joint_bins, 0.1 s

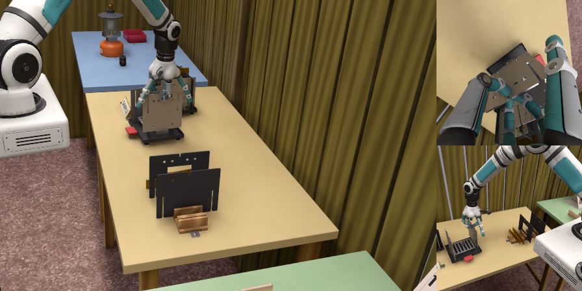R joints -32 44 91 7 43 -63, 561 334 985, -1 9 -100, 1 100 9, 1, tips 0 -8 132, 95 -31 143, 6 7 134, -5 7 134, -89 -29 145. Torso joints 800. Base. Camera -4 -1126 1637, 42 78 -47, 89 -45 7

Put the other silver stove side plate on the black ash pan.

128 130 128 128 126 128 11 128 128 128 128 128 128 128 128 128 128 128 128 128 128 128 128 128 128 128
